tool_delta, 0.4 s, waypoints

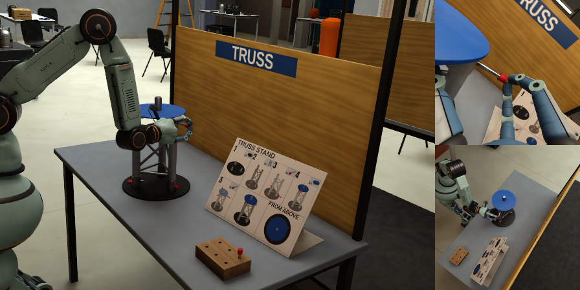R -76 479 1548, 65 3 76, 75 -15 -64, 73, tips 0 -115 125, 8 5 147, -8 5 147. Base. Camera 1484, 2 33 94, 100 -6 0

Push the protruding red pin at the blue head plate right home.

R500500504500500500501t500500500i500500500m501500500
